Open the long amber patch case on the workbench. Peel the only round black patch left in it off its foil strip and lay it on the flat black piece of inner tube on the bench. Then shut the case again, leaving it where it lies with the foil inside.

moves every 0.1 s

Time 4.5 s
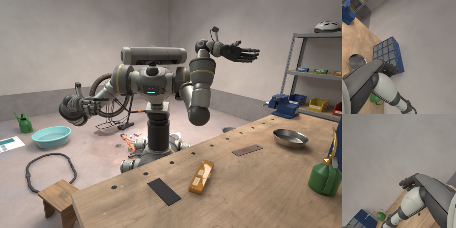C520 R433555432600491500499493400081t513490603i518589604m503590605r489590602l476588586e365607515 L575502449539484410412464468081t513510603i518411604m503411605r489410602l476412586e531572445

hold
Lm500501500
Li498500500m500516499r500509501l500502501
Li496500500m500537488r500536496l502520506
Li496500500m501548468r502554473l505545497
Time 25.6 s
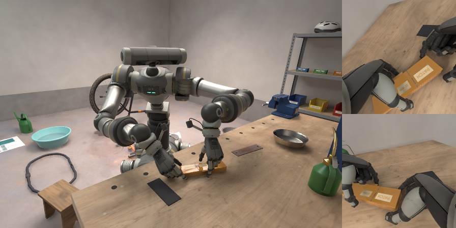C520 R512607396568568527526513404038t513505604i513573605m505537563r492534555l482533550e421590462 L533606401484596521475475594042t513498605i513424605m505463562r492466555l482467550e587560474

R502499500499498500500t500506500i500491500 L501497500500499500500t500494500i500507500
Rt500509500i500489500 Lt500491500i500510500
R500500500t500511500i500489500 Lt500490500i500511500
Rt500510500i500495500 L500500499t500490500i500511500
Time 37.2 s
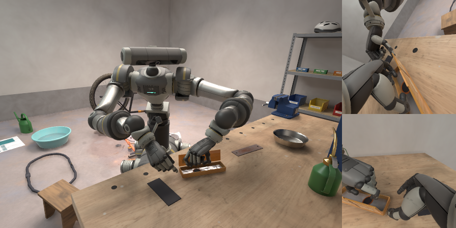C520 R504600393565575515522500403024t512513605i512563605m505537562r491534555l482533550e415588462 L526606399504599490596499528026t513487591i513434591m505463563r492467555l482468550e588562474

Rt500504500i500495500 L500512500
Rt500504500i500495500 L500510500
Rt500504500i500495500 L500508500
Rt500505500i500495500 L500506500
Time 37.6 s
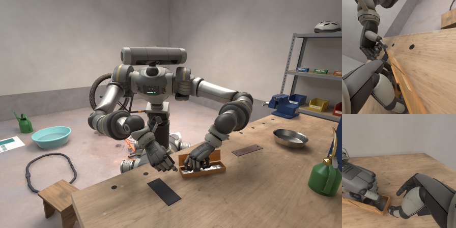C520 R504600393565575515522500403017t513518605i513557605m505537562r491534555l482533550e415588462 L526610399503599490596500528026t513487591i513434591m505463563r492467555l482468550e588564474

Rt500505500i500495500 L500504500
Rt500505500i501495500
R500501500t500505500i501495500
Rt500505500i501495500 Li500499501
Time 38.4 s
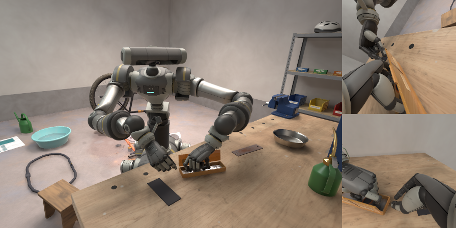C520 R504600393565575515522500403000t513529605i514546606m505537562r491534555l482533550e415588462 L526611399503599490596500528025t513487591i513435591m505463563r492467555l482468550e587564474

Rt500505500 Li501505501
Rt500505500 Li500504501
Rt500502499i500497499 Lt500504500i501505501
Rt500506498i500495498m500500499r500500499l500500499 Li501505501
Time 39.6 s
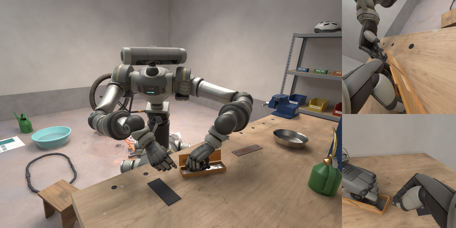C520 R504600393565575515522500403000t512534604i515543605m505537559r491534553l482533548e415588462 L526611399503599490596500528018t514486591i515447592m505463561r492466554l482467549e587564474

R513502503l500500499 Lt500498499i501504498m500500497r500500498l501500498
R513502503m500500499 Lr500500498l500500498
R512503503r500501499
R511503502 Lm500500497r500500498l500500498
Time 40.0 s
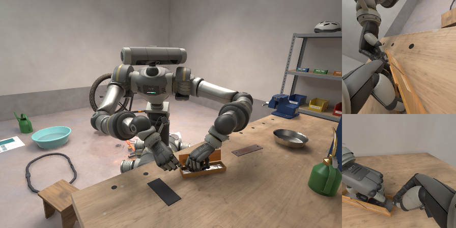C520 R510602395565575515522500403000t512534604i515543605m505537558r492534551l482534546e419588462 L526611399503599490596500528018t514485591i515446591m505463558r492466551l482467546e587564474

R510504502
R508505502t500504498
R506507501 Lm500499498r500499498l500499499
R504508501
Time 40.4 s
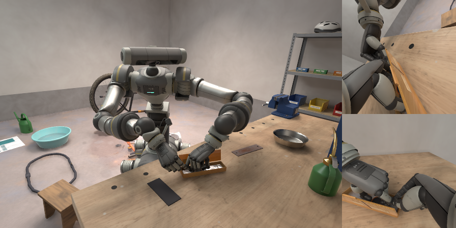C520 R514604395565575515522500402000t512534604i515542605m505537558r492535551l482534546e421589462 L526611399503599490596500528018t514485591i515446591m505463555r492466550l482467545e587564474

R504509501
R503508500
R501507500
R500505500i501497499 Lt499498499r499499499l500499499
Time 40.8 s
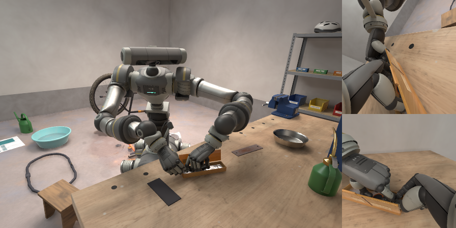C520 R515607396565575515522500403000t512534604i515542605m505537558r492535551l482534546e422590463 L526611399503599490596500529018t514485591i515446591m505462554r492466549l482466544e587564474

R500504500
R500505500
Rt500506498i500494497m500500499
Rt499506498i500493497m500500498r500500499l500501499
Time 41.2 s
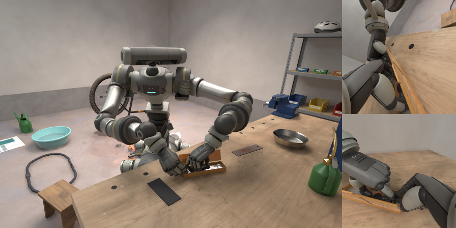C520 R515608396565575515522500403000t514534604i515543605m505537558r492535551l482534546e422591463 L526611399503599490596500528018t513485591i515446591m505462554r491465548l482465543e587564474

Rt499506498m500500498r500500498l500501498
Rm500500498
Ri501494498r500501498
Rt499505498 L501500500
Rm500500499l500500499 L501497500
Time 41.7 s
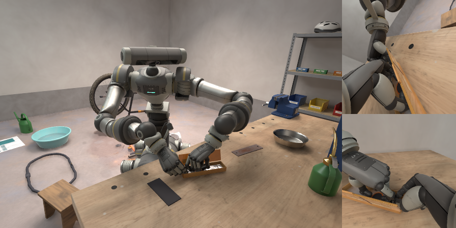C520 R515608396565574515522500403000t514535604i515543605m505537555r492536548l482535544e422591463 L526611399504599490596499528018t513485591i515446592m505462554r491465548l482465543e587564474

L500493500
Ri501494498 L500491499
Ri501495498 L500490499
Rt499504498 L500489500
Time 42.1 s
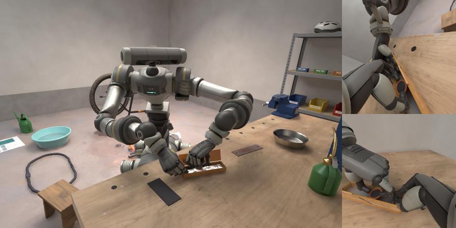C520 R515608396565575515522500403000t514534603i516543605m505537554r492536548l482535544e422591463 L526607399503599490596500528018t513485591i515446592m505462554r491465548l482465543e588563474

L500488500
L500488499
L500492499
Ri500496498 L500497500
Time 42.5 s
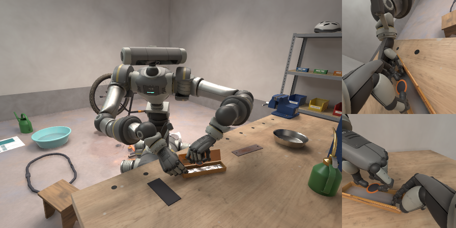C520 R515608396565575515522500403000t514534603i516543605m505537554r492536548l482535544e422591463 L526602399503599490596500528018t513485591i515446592m505462554r491465548l482465543e588561474

Rt498504498
hold
hold
hold
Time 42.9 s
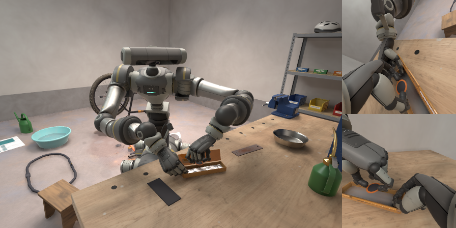C520 R515608396565575515522500403000t514534603i516543605m505537554r492536548l482535544e422591463 L526602399503599490596500528018t513485591i515446592m505462554r491465548l482465543e588561474

Rt498503498
R498496499t498500499i500499499l500500501
R494484498t498486502i499512503m500500503r500498502l501499502
R488473496t499471502i499530503m500499506r500499503l501499505 L500494500
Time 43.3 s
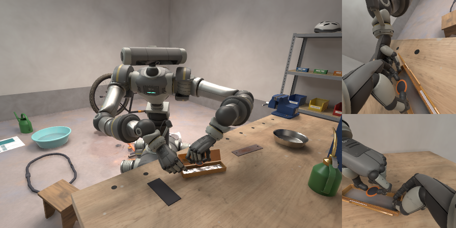C520 R513603395565575515522500403002t512528603i516549606m505537556r492535549l482534545e421590462 L526602399503599490596499528018t513485591i515446592m505462554r491465548l482465543e588561474

R480469495t499469501i497534501m500500508r500499506l500499503 L500484500
R472469494t500478500i498523499m500500505r500499505 L499479499500499500500
R467470495500502499500t500491499i498509498l500500501 L497479498501497500500
R466474499500505498500m500500501r500500502l500500501 L494483496501494500500e497491497
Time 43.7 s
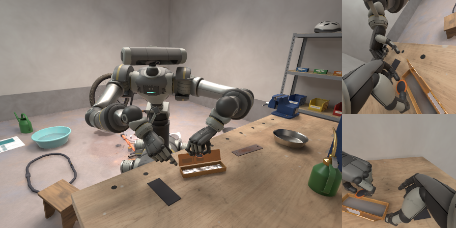C520 R501590393566574513520500402042t512502604i513576606m505536562r492533555l482533548e413583461 L526593399504599491595500532018t513485591i515446592m505462554r491465548l482465543e587559474

R466481505500508497500i499499499e473503509 L491488493500490501500e496492495
R466487511500511496500t500501500l500500501 L487494490500485501500e494495493
R466493515500514496500l501500502 L483501486501480501500
R466494517499515495500 L479503483502477502500
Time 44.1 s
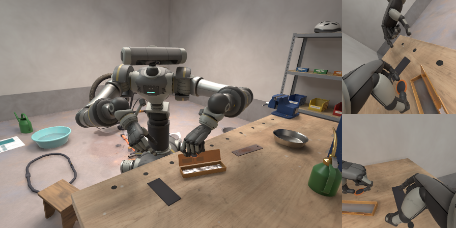C520 R485584397571570500501498400041t512503604i513575606m505536562r492534555l482533550e399586466 L519591393504600493584501555018t513485591i515446592m505462554r491465548l482465543e585557470

R467494519499515495500i500499500 L478503483501475502500
R468495519499515495500 L478505483501475502500
R468495519499516495500t500501501 L478506482501475502500
R467495519499516495500 L478506482501474502500e478496483
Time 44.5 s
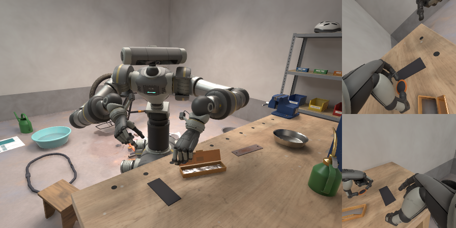C520 R472582403574565484480498402040t512503604i513575606m505536562r492534556l482533550e387591475 L511593386503600496561501579018t513485591i515446592m505462554r491465548l482465543e577556463

R467495519499515495500 L478505483501474502500
R468495519500515495500e483511521 L478504483502474502500
R468495518500516495500 L478506482502474501500
R476497513499512496500 L480508484501477501500
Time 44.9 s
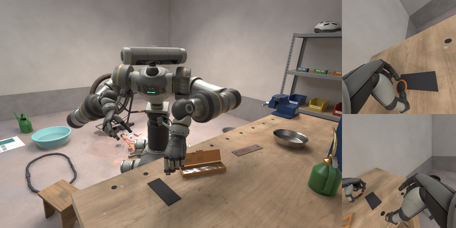C520 R457579410573559465457499410039t512504605i513575606m505536562r492534556l482533550e378596484 L502595378502600499526500597018t513485591i515446592m505462554r491465548l482465543e565555455

R489498507499505498500 L484510488500481501500
L491516492500487501500
L496523496
L498520499500499500500
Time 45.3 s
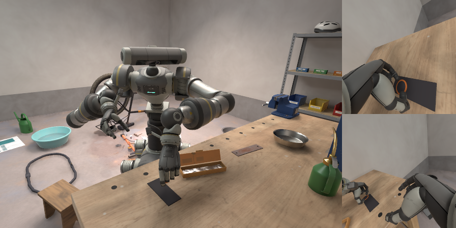C520 R454579412572557461453500412039t512504605i513575606m505536562r492534556l482533550e376596486 L497602374501600500507500600018t513485591i515446592m505462554r491465548l482465543e558559451

L500509500
hold
hold
hold
hold
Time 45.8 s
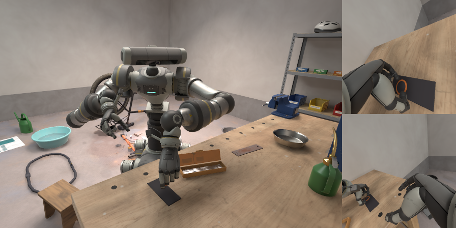C520 R454579412572557461453500412039t512504605i513575606m505536562r492534556l482533550e376596486 L497605374501600500506500600018t513485591i515446592m505462554r491465548l482465543e558560451

L499504499e499498499
L499509498500500501500
L498510497
L499510497
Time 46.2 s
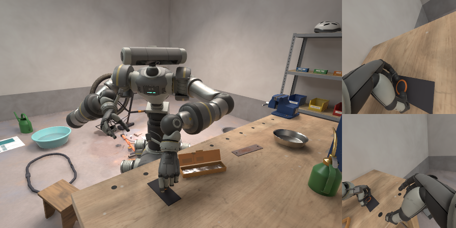C520 R455579412572557461453500412039t512504605i513575606m505536562r492534556l482533550e376596486 L496608373500600500506500600018t513485591i515446592m505462554r491465548l482465543e557560450

L499508499
L499508500
L500507499501500500500
L500505499
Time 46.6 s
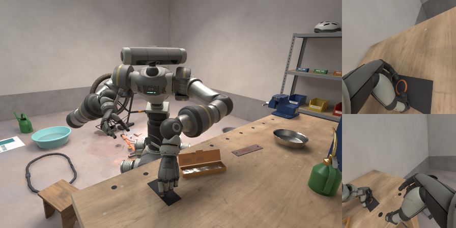C520 R455579412572557461453500412039t512504605i513575606m505536562r492534556l482533550e376596486 L496611373500600500506500600018t513485591i515446592m505462554r491465548l482465543e556562450

L500502500
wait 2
Lt500498499i500503499
Lt500499500i500501500
Lt500501500i500499500
hold
L500501500t500502500i500499500
Lt500502500i500498500
Lt500505500i500496500
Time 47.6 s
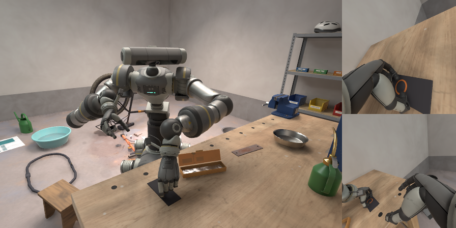C520 R454579412572557461453500412039t512504605i513575606m505536562r492534556l482533550e376596486 L496611373500600501506499600019t513485591i515445591m505462554r491465548l482465543e556562450

Lt498508501i499489500m500501502r500500501l500500501
Lt499509502i498485500m500501505r500501504l500500503
Lt499508502m500500505r500501503l501502504
Lt500506501i499496500m500500505r501502503l500501503
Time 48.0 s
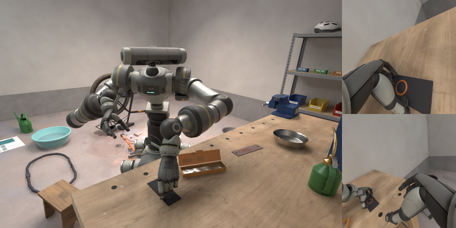C520 R454578412572557461453500412039t512504605i513575606m505536562r492534556l482533550e376596486 L496611373500600501506499600033t512492592i513432591m505463558r491466551l482466546e556562450

Li500502500m500500504r501501503l500500502
Ll500500501
Lr500500503l501501503
Lt501502501
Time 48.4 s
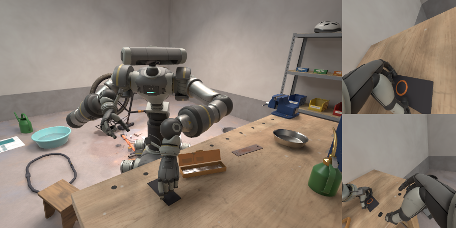C520 R454579412572557461453500412039t512504605i513575606m505536562r492534556l482533550e376596486 L496611373500600501506499600034t512494592i513433591m505463562r492467554l482467548e556562450

L500498500
L500493500t502501501
L500486500t501499500
L500481500t500496498
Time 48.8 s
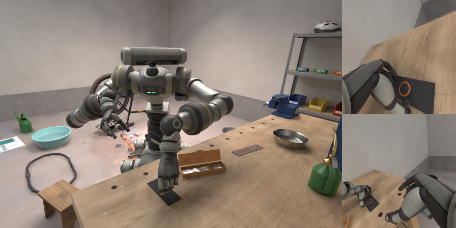C520 R454579412572557461453500412039t512504605i513575606m505536562r492534556l482533550e376596485 L496607373500600501506499600034t513495593i513433591m505463562r492467555l482467550e556561450

L500477500t500495498
L500476500t500496498
L500484500t500497499
Lt500497500e501494500
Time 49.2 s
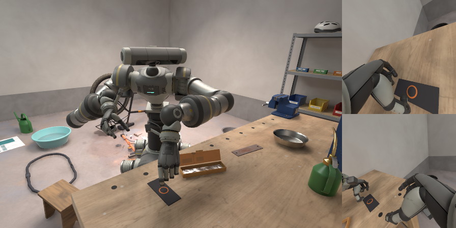C520 R455578412572557461453499412039t512504605i513575606m505536562r492534556l482533550e376596486 L496599373500600501506499600029t513490591i513433591m505463562r492467555l482467550e557557450

Lt500498500
hold
hold
Lt511494503i500495502m500500506r500500501
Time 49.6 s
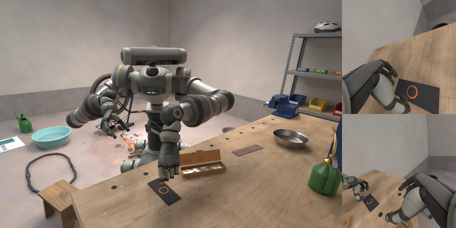C520 R455578412572557461453499412039t512504605i513575606m505536562r492534556l482533550e376597485 L496599373500600501506499600027t513488591i513433591m505463562r492467555l482467550e557556450

L500500500t532478501i501475505m498491527r499500513l500501503
Lt543460492i503460500m497455543r497478540l497494524
Lt535447478i506458491m498418525r493435540l490465537
Lt510445469i507473489m500417497r494417516l482436522
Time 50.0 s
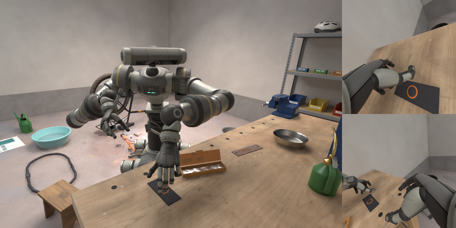C520 R455579412572557461453500412039t512504605i513575606m505536562r492534556l482533550e376597485 L496599373500600501506499600035t561445581i517390590m502406606r488431601l475453583e557556450

Lt492459476i506487491r496434492l485436499
Lt490479486i504494495m501489492l494464489
Lt494496500i499505505m500505504r500491493l499488491
Lt496512509i493530520m499537517r501515509l501503502
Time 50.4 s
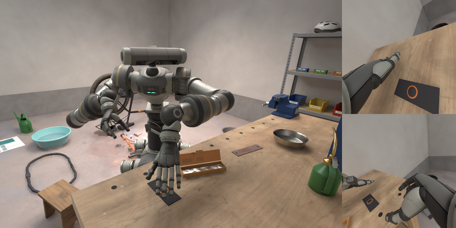C520 R455579412572557461453500412039t512504605i513575606m505536562r492534556l482533550e376597485 L496599373500600501506499600023t552415563i521383585m503378592r485383587l465402577e557556450

Lt489524513i492559523m500572501r503559510l506532511
Lt478534507i496565514m502578471r506580483l513561497
Lt471536496i500549502m503551459r506564461l513559474
Lt479525493i501525497m502518470r504528459l505535464
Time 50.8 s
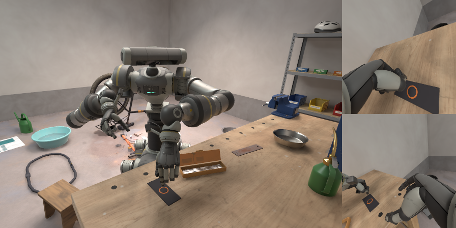C520 R455579412572557461453500412039t512504605i513575606m505536562r492534556l482533550e376597485 L496599373500600501506499600000t527452572i515453606m505462570r491465569l477465567e557556450

Lt488515496i500510498r501505479l504510475
Lt496504498m500501495
L502499502499500500500t498502499i500504499r500500497l502500497
L510492513496501501500
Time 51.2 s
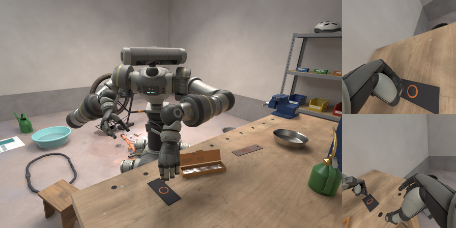C520 R454579412572557461453500412039t512504605i513575606m505536562r492534556l482533550e376597485 L497598374500600499507501600000t519461568i514458605m505464563r492466556l481468551e557556450

L520483526493502501500t499501499r500500499
L525479532491502501500t499501499
R502500499500499500500 L525480532491502502500
R509505491501494501500 L524482531491501502500
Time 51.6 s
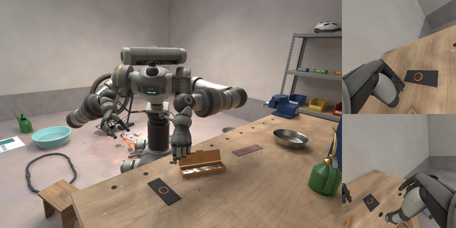C520 R455579412573557462454500411039t512504605i513575606m505536562r492534556l482533550e377596485 L506591386498599487509513599000t518462567i514460605m505464562r492466555l482468550e574555460

R518508483501487503500 L525484532491501501500e536495530
R522508480501484503500 L526489533491502501500e535496533
R522508480501484503500 L526493533491502501500
R523509480501483503500 L527500533491502501500
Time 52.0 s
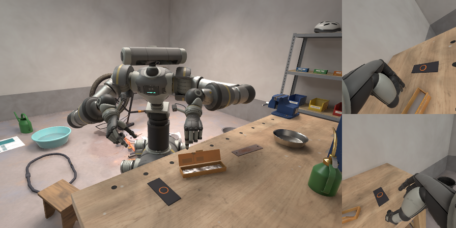C520 R464582405576561479474500403039t512504605i513575606m505536562r492534556l482533550e381594480 L516585400497596473511527596000t518463567i514460605m505464562r492466555l482468550e589554475

R522508480501483503500 L527504533491502502500
R522507481501484503500 L528506534491502502500
R523508480501484502500 L526507531491501502500
R523509480501484502500 L516506519494501501500
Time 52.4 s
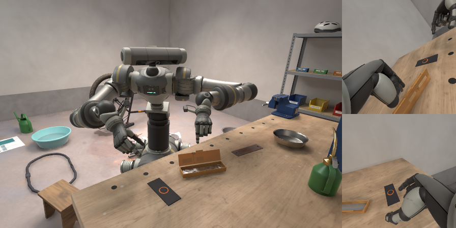C520 R475586397577564500500501400039t512504605i513575606m505536562r492534556l482533550e389589472 L528587415494591459513541590000t518463567i514460605m505464562r492466555l482468550e601556497

R523509481501484503500
R523511483501486503500
R524512486501488502500
R524514491500490502500
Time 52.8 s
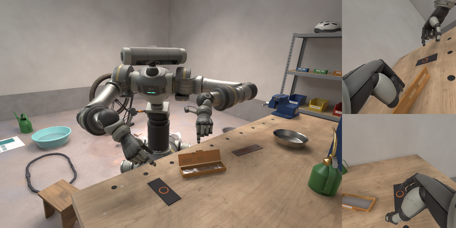C520 R487592390572567519523503403039t512504605i513575606m505536562r492534556l482533550e401585464 L529588416493590458513543589000t518463567i514460605m505464562r492466555l482468550e602556499

R525516496500493502500
R525519500500497501500
R526521504500499500500
R526522506
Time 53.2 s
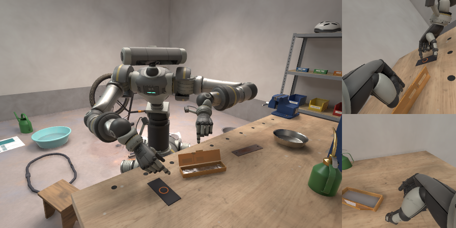C520 R498600391570568523528503404039t512504605i513575606m505536562r492534556l482533550e410587463 L529588416493590458513543589000t518463567i514460605m505464562r492466555l482468550e602556499

R524520506
R515513504
hold
hold
hold
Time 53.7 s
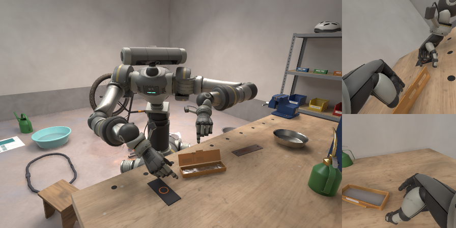C520 R503605393570568523528503404039t512504605i513575606m505536562r492534556l482533550e414590463 L529588416493590458513543589000t518463567i514460605m505464562r492466555l482468550e602556499

R505503503 L500506503
R509505505 L499512505501500499500
R511505505499500501500 L500515504
R511504503 L500516502
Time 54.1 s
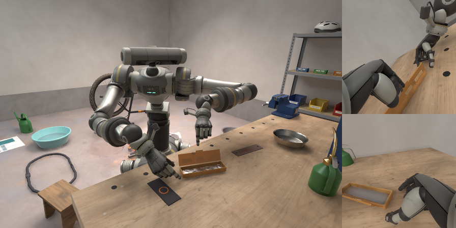C520 R506606394569568522528503404039t512504605i513575606m505536562r492534556l482533550e415591463 L528592418494591458514542590000t518463567i514460605m505464562r492466555l482468550e602557499

R510503503 L500516501
R510503503 L500515501
R510504503 L500509500
R509504502
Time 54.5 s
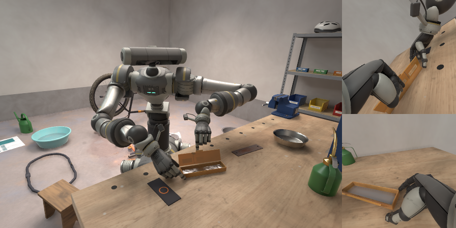C520 R510608396569569522528503404039t512504605i513575606m505536562r492534556l482533550e418591463 L528598418494591459514542590000t518463567i514460605m505464562r492466555l482468550e602558499

R506502501
hold
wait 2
Rt500501500i500498500
Rt500504500i500495500
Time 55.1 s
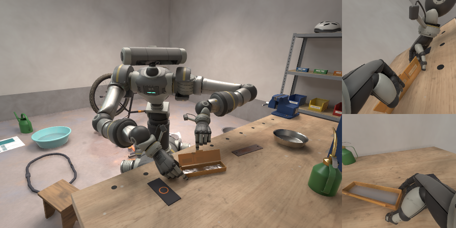C520 R512609396569569522528503404038t512505605i513574606m505536562r492534556l482533550e419591463 L528598418494591458514542590000t518463567i514460605m505464562r492466555l482468550e602558499

Rt500508500i500492500
Rt500509500i500491500
Rt500503500i500496500
Rt502519496i502481496m500500498r500500498l500500498
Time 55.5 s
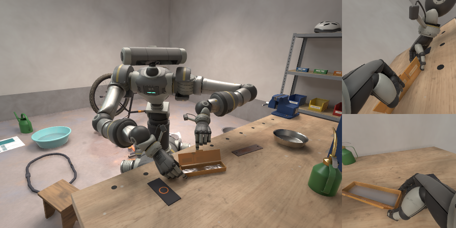C520 R512609396569569522528503404028t512511605i512566606m505536562r492534556l482533550e419591463 L528598418494591458514542590000t518463567i514460605m505464562r492466555l482468550e602558499

Rt504535489i505466488m500500497
Rt505544481i506458480r500500497
Rt504539485i507462483m500500497l500500498
Rt503535487i507464486m500500497r500500498
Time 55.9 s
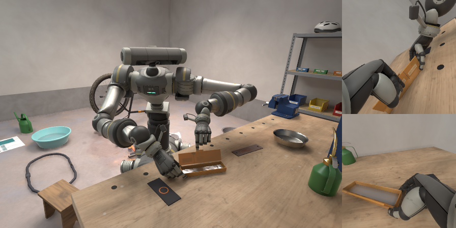C520 R512609396569569522528503404023t513515604i512565605m506536559r492534553l482533548e419591463 L528598418494591458514542590000t518463567i514460605m505464562r492466555l482468550e602558499

Rt501526493i504471492r500500498l501500498
Rt500518496i503479495m500500497r500500498l501501498
Rt500513498i503484497r500500498 L501498495
Rt499510498i502487498m500500497r500500498l500500498 L503495485
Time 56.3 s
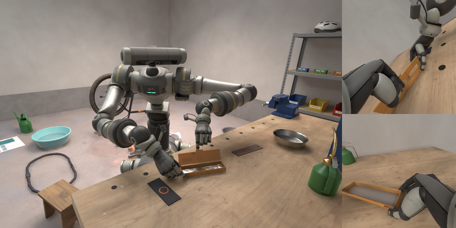C520 R512609396569569522528503404024t513514604i513565605m506537556r492534551l483534546e419591463 L529598417494591459514542590000t518463567i514460605m505464562r492466555l482468550e602558499

Rt499507499i501490499r500500498l500500498 L505493479
Rt499506499i500492499m500501499r500501498 L506494477
Rt500509499i501489498l500501499 L506497477
Rt501515498i502484497 L506501477e496498491
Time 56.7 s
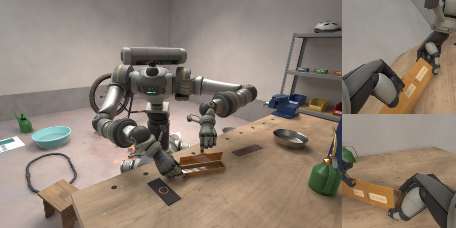C520 R512609396569569522528503404026t512513604i512565605m506537554r492535548l482534544e419591463 L532595406494591459514542590000t518463567i514460605m505464562r492466555l482468550e600558495

Rt502522495i503478494r499501499 L506507479
Rt502524494i503477494m500500499 L505512481
Rt502524495 L504516486
Rt502522495i502478495r500501499l500500499 L502516492
